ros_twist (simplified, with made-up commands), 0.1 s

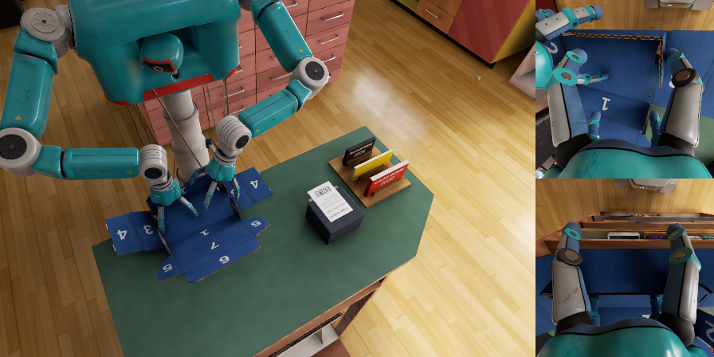R 395 -145 11, 3 1 -100, 65 76 3, 126, tips 0 -74 123, 73 0 123, 0 71 124, -74 0 123. L 424 -21 68, 4 -38 -93, -76 59 -27, 123, tips 0 68 123, 67 0 123, 0 -68 123, -68 0 123. Base. Camera 1003 -132 918, -53 26 -81, 43 90 1

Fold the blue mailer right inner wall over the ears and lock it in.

right_twist: {linear: {x: 0.000, y: 0.000, z: 0.000}, angular: {x: 0.00, y: 0.00, z: 0.00}}
right_gripper: {position: 0.117}
right_thumb: {thumb_x: 0.000, thumb_y: 0.000, thumb_z: 0.000}
right_index: {index_x: 0.000, index_y: 0.000, index_z: 0.000}
right_middle: {middle_x: 0.000, middle_y: 0.000, middle_z: 0.000}
right_ring: {ring_x: 0.000, ring_y: 0.000, ring_z: 0.000}
left_twist: {linear: {x: 0.031, y: 0.019, z: 0.187}, angular: {x: -0.94, y: -0.05, z: 0.00}}
left_gripper: {position: 0.123}
left_thumb: {thumb_x: 0.000, thumb_y: 0.000, thumb_z: 0.000}
left_index: {index_x: 0.000, index_y: 0.000, index_z: 0.000}
left_middle: {middle_x: 0.000, middle_y: 0.000, middle_z: 0.000}
left_ring: {ring_x: 0.000, ring_y: 0.000, ring_z: 0.000}
cmd_vel: {linear: {x: 0.000, y: 0.000}, angular: {z: 0.00}}
